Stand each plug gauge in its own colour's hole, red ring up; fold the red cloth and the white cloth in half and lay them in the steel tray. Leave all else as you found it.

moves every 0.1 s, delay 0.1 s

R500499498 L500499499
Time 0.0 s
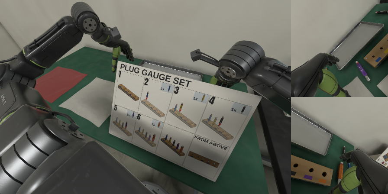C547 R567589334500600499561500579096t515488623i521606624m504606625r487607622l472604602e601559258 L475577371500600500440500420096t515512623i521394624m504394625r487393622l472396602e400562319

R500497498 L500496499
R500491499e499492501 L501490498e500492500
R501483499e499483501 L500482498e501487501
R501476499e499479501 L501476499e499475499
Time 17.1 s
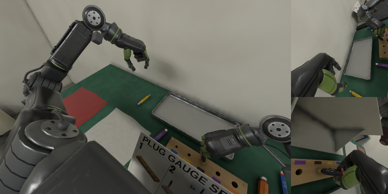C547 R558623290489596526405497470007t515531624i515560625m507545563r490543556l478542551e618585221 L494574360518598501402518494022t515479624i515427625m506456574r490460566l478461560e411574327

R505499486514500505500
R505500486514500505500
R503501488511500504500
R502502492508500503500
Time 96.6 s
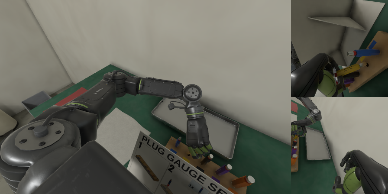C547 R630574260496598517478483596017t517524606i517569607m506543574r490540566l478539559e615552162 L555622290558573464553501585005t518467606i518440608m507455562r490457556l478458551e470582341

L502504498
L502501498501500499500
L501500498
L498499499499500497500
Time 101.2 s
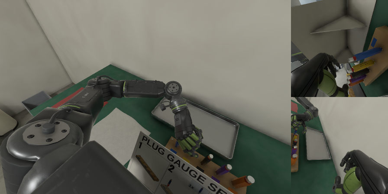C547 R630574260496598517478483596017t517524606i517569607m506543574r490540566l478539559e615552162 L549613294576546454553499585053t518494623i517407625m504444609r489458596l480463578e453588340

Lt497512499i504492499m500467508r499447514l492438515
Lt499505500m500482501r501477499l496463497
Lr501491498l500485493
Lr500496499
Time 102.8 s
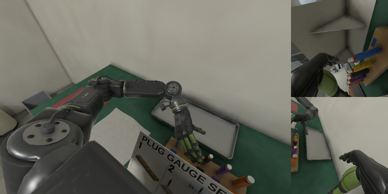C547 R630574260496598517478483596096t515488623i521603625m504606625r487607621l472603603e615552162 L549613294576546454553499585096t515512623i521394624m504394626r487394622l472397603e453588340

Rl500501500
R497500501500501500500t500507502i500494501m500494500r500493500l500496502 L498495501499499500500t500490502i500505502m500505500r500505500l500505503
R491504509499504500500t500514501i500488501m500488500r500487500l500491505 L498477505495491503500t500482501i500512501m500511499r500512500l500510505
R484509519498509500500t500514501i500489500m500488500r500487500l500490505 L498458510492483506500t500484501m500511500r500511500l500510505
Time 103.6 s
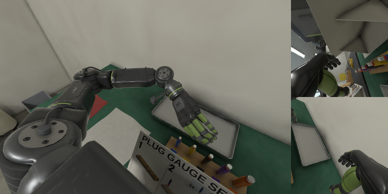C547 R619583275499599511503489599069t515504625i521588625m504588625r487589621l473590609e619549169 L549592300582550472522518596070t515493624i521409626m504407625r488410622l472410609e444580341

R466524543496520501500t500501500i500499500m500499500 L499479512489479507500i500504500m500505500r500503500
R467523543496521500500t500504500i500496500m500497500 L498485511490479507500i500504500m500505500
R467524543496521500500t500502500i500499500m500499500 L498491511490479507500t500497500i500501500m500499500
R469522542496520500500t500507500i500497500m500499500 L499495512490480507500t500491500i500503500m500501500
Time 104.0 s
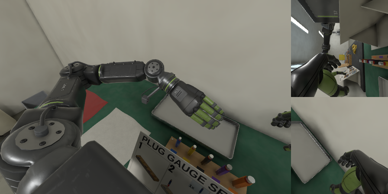C547 R607592292500600505529495595065t515506624i521586625m504586625r487587621l473588609e623540193 L548585305582555488491532594064t515492624i521413626m504412625r488413622l472412609e435573340

R475518534497517501500t500499500i500501500m500501500 L499498512490480507500t500501500i500501500m500502500e486481498
R482512524498512500500t500499500 L499498512490479508500m500502500e489478498
R490506511500506500500 L500498511490479508500e492475499
R497501501501502500500 L500498509491480507500e495469500
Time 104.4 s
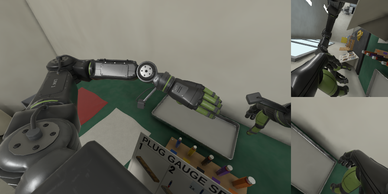C547 R596601307500600500553500585062t515509624i521585625m504586625r487587621l473588609e621537219 L548585312575565506455544578061t515491624i521415626m504414625r488413622l472412609e429566339

Re500502500 L500498506493484506500e498470500
R501498498500500500500 L501497504494489504500e501472500
L501499505495491503500e502474500
L500500505496491504500e504478499
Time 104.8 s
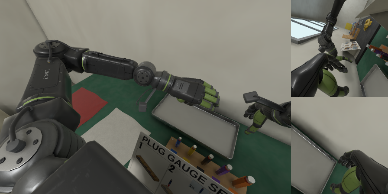C547 R596601308500600500554500584062t515508624i521585625m504586625r487587621l473588609e620537221 L548584317568572515436548561062t515492624i521415626m504414625r488413622l472412609e428553339

L499500504494489505500
L500498507492485506500
L501497512491481507500
L501498513490479507500
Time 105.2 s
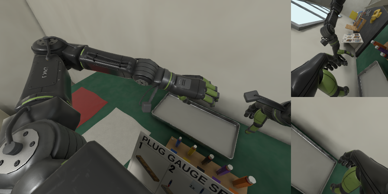C547 R596601308500600500554500584062t515508624i521585625m504586625r487587621l473588609e620537221 L548584320558579520422547542062t515492624i521415626m504414625r488413622l472412609e428550339

L501497513490478507500
L501497514490479507500
L501498513490479508500
L501499513490479508500
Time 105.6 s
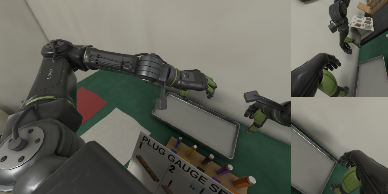C547 R596601308500600500554500584062t515508624i521585625m504586625r487587621l473588609e620537220 L548584327542588523409542507063t515492624i521415626m504414625r488413622l472412609e432553341

L502500513491479507500
L501503513491479508500
L501506513490479508500e521493505
L501510513490480508500e521493504
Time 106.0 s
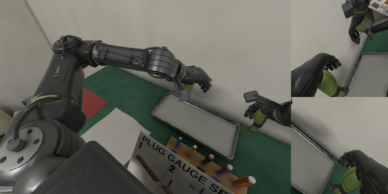C547 R596601308500600500554500584062t515508624i521585625m504586625r487587621l473588609e620537220 L548585333524595519409529472063t515492624i521415626m504414625r488413622l472412609e440551343

L501514514491480508500e521497504
L501519515491479508500e521501504
L500523514490479507500e523503502
L500526514490479507500
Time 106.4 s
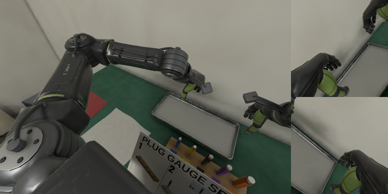C547 R596601308500600500554500584062t515508624i521585625m504586625r487587621l473588609e620537221 L548593340508599509420512441063t515492624i521415626m504414625r488413622l472412609e449550344

L500523512492483507500
L500512506496491504500
hold
hold
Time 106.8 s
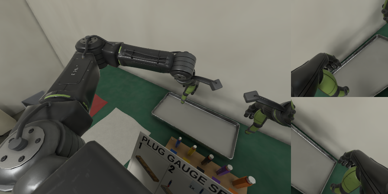C547 R596601307500600500554500584062t515508624i521585625m504586625r487587621l473588609e620537220 L547601343500600500434500425063t515492624i521415626m504414625r488413622l472412609e456552345

hold
L499499499
hold
R500499498 L500499499
R500499498
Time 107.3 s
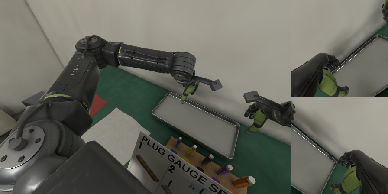C547 R596601307500600500554500584062t515508624i521585625m504586625r487587621l473588609e620537220 L548601343500600500433500425063t515492624i521415626m504414625r488413622l472412609e456552345

hold
hold
B500501500
B498504500
B496510500
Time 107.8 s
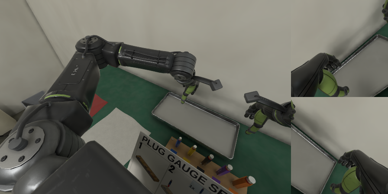C547 R596601307500600500554500584062t515508624i521585625m504586625r487587621l473588609e620537220 L548601343500600500433500425063t515492624i521415626m504414625r488413622l472412609e456552345

B493516500
B491521500
B489527500
L498499500 B487532500
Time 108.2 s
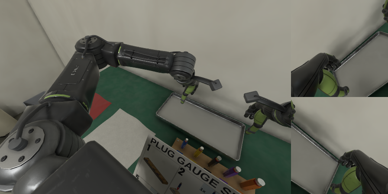C547 R595601307500600500554500584062t515508624i521585625m504586625r487587621l473588609e621537220 L547601343500600500433500425063t515492624i521415626m504414625r488413622l472412609e457552345

B484537500
B482542501
B481546501
B480550500
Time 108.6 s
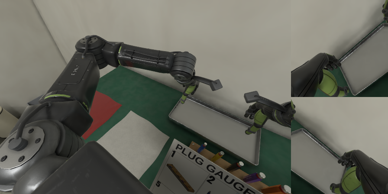C547 R596601307500600500554500584062t515508624i521585625m504586625r487587621l473588609e622537220 L547601343500600500433500425063t515492624i521415626m504414625r488413622l472412609e458552345

B478553500
B476556500
B475559501
B474562501
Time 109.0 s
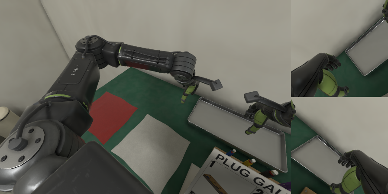C547 R596601307500600500554500584062t515508624i521585625m504586625r487587621l473588609e620537220 L547601343500600500433500425063t515492624i521415626m504414625r488413622l472412609e456552345

B474563501
B473564500
B473565500
B473566500
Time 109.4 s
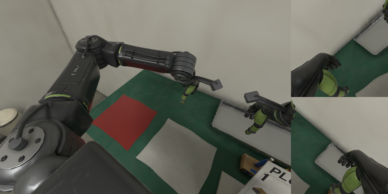C547 R596601307500600500554500584062t515508624i521585625m504586625r487587621l473588609e624537219 L548601343500600500433500425063t515492624i521415626m504414625r488413622l472412609e460552344

B473565501
B473565501
B473563500
B474561500
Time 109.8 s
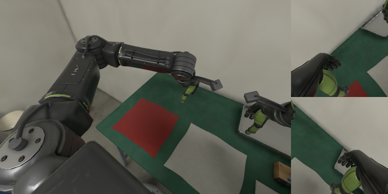C547 R596601307500600500554500584062t515508624i521585625m504586625r487587621l473588609e624537219 L548601343500600500433500425063t515492624i521415626m504414625r488413622l472412609e460552344

B475559501
B477556501
B478553500
B480550500
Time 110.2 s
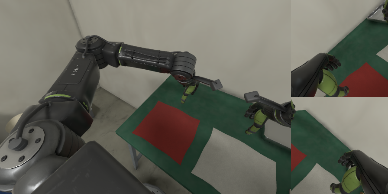C547 R596601307500600500554500584062t515508624i521585625m504586625r487587621l473588609e624537219 L548601344500600500433500425063t515492624i521415626m504414625r488413622l472412609e460552344

B481545500
B483540500
B485536500
B487532500
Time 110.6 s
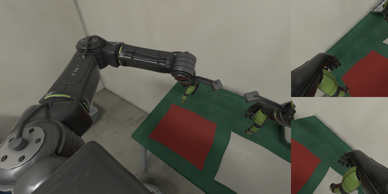C547 R596601307500600500554500584062t515508624i521585625m504586625r487587621l473588609e623537219 L548601343500600500433500425063t515492624i521415626m504414625r488413622l472412609e459552344

B489526501
B491520501
B494515500
B496509499
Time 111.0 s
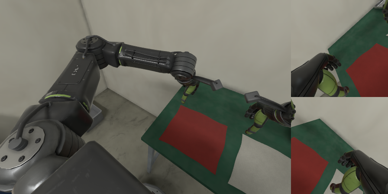C547 R596601307500600500554500584062t515508624i521585625m504586625r487587621l473588609e622537219 L548601343500600500433500425063t515492624i521415626m504414625r488413622l472412609e458552345

hold
hold
hold
hold
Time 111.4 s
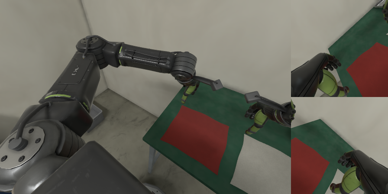C547 R596601307500600500554500584062t515508624i521585625m504586625r487587621l473588609e620537220 L548601343500600500433500425063t515492624i521415626m504414625r488413622l472412609e457552345

hold
hold
R497508499500499499500 L498508498
R496520499 L497520496501500501500
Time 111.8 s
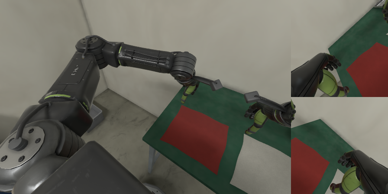C547 R596601307500600500553500585062t515508624i521585625m504586625r487587621l473588609e620537220 L548601343500600500433500425063t515492624i521415626m504414625r488413622l472412609e457552345

R494535500499498498500 L496533495502500501500
R492545500499496497500e500521515 L495543494502500501500
R491549500500496497500e498524517 L493548493502500502500
R491548500500496497500e497526517 L493548493503500502500
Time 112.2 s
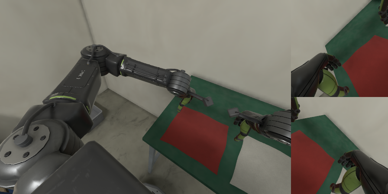C547 R593618307504600499550499587062t515508624i521585625m504586625r487587621l473588609e620544225 L546618342498600503434500425063t515492624i521415626m504414625r488413622l472412609e457559345

R493546499500497498500e497529514 L494546493
R495542499500498498500e497527512 L496541495501500501500e504520498
R497535498e497523509 L498535497e507517497
R499528499e497518506 L499527498501500500500e505515497
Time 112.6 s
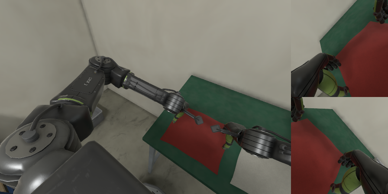C547 R591636307507600498546499589062t515508624i521585625m504586625r487587621l473588609e619555231 L544635340496600505434501425063t515492624i521415626m504414625r488413622l472412609e459569344

R500520499500500500500 L499520498e503511498
R499513499 L499513499
R499506499 L499506500
hold
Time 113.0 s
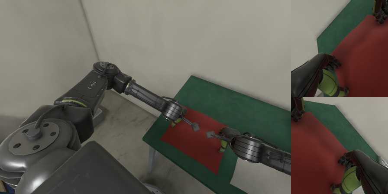C547 R591646308507600498546498589063t514508624i521585625m504586625r487587621l473588609e618562233 L544645340496600506433502425063t515492624i521415626m504414625r488413622l472412609e460574344

hold
R501502500t501506500i500494500m500494500r500494500l500494500 L500502500t500494500i500505500m500506500r500506500l500507500
R502503502t501513500i500488500m500488500r500488500l500488500 L502503502t500488500i500512500m500512500r500512500l500513500
R502503503t501513500i500488500m500488500r500488500l500489500 L502503503m500512500r500512500l500512500
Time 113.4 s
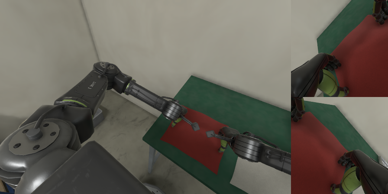C547 R591646308507600498545499589060t514508624i521582625m504583625r487584621l473584610e619562234 L544645340496600506434502425061t515492624i521416626m504417626r488417622l472417609e461574344

R503503503t501501500i500488500m500488500r500488500l500490500 L502504503t501500500i500512500m500513500r500512500l500512500
R503503504i500487500m500488500r500488500l500489500 L502504503t500503500i500499500m500512500r500513500l500512500
R503503504i500487500m500488500r500488500l500489500 L502504502m500512500r500512500l500510500
R502504502t501506500i500498499m500500499r500495500l500495500 L501504502t501489499i500504499m500499499r500501500l500499500
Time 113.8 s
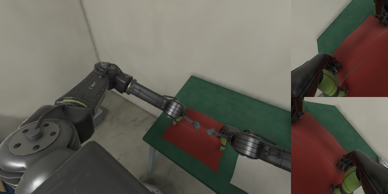C547 R592646311507600498546498589046t514507624i521569626m504567626r487567622l473569610e618562235 L546645342496600506433502425048t514493624i521425625m504433626r487433622l472433609e462574344

R501504500t501517499i500495498m500499499r500497500l500497500 L501503502t502480498i500508499m500499498r500497500
R501504501t502526497i500491497m500497498r500498500l500498500 L501503503t502473497i500510498m500500498l500496500
R503503503t502527497i499489498 L502503503t502476497i500511498m500504499r500502500l500501500
R504503504t503526497m500496499r500498500l500498500 L502503503t501484497i500511498m500506499r500505500l500505500
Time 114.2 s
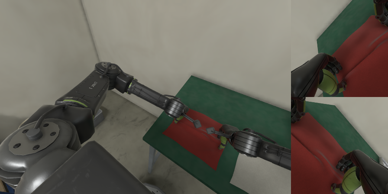C546 R592646312507600497546499589035t513512624i521561624m504562624r487562622l473564609e618562236 L547645344496600506433502425026t516474623i521431624m504434624r487433622l472431609e462574344

R504503505t503523497i500495499m500495500r500496500l500496500 L502503502t501490498i500511499m500506500r500506500l500506500
R504503505t503520496i500495499m500495500r500495500l500495500 L501502502t500494499i500510499m500506500r500506500l501506500
R503503503t503518496i500495499m500495499r500494500l500495500 L500502501t500495499i500509499m500506500r500505499l501506500
R502502502t502515496i500495499m500495499r500495500l500495500 Lt500495499i500509498m500506499r500506499l500506500
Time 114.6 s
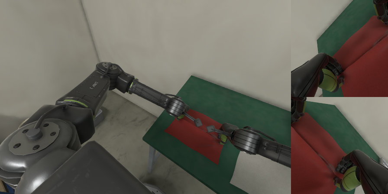C547 R593647313507600497545499589013t515528623i521554623m504557624r487557622l473559610e617562236 L548646345496600506434502425005t516461620i521440624m504442624r487440622l472438609e463574344

Rt502515496i500495499m500495499r500496500l500496500 Lt500495499i499508498m500505499r500505500l500505500
Ri500495499m501496500r500496500l500496500 Lt500495499i499508498m500504500r500505500l500504500
Rt501513497i500494499m501495499r500496500l500496500 L498502498i499508499m500504500l500503500
Rm500494499r500496500l500496500 Li500508498r500503500l500503500
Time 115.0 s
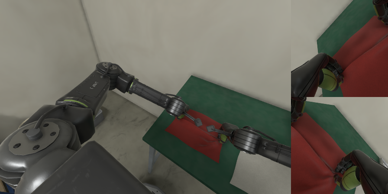C547 R594647313507600498545499589005t516532622i521551623m504554624r487552622l472554610e617562236 L549646345496600506433502425000t516459621i520443624m504446624r487446622l472444609e463574344

Rt500509498i499495499m500495499r501497500l500497500 Lt500497500i500507499r500503500l500504500
R500501499t499505499i499495499m500496499r501497500l500497500 L498502499t500498500m501504500r500504500
R500500499m500496500 L498501499l500503500
R501500500t500505500i500496500 Lm500504499r500503500l500502500
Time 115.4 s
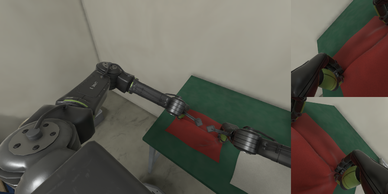C547 R594647314507600498545498589001t516535622i520549624m504551624r488548622l472550610e617562236 L549645345496600506434502425000t516460622i521445625m504448625r487450622l472448609e463574344

L499502499m500504499l500502500
Ri500496499m501497499 Lt499498500
R501501500t499507498i500495498m501496499 L499502499
Li500505499
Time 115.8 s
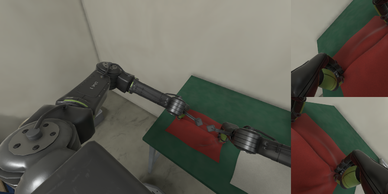C547 R594646314507600498546498589000t516534624i521549625m504549625r488547622l472549610e617562236 L549645345496600506434502425000t516461622i521446625m504449625r487453622l472450609e463574344

L499502499
hold
Li500505499m500503499
R500498499 L499499499
R500492499 L499492499
R500485499i499496499 L499486499t500496499m500503499
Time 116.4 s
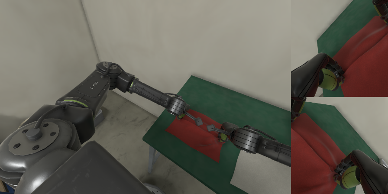C547 R594646314507600498546498589000t516533623i521548625m505548626r488547622l472549610e617562236 L549645345496600506434502425000t516462623i521447626m504450625r487453622l472451609e463574344

R498482499t499507499e501487499 L499482499t500495499i499505498m500504499e499489502
R498482498e500487500 L498482499e499488502
R498482499i500494498m500496499e500489499 L499482500e500493501
R499486500t500508498e500492499 L499486499t500494498i500505498m501504498e499494501
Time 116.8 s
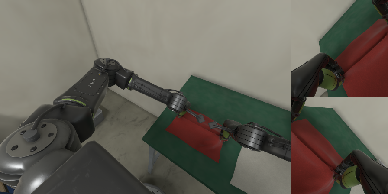C547 R593640314507600498546498589000t516534624i520549625m505548625r488547622l472549610e617558235 L548639345496600506434502425000t516462623i521447625m504451626r487453622l472451609e462570344

R499493499 L500492499e500494501
Ri499494498
hold
hold
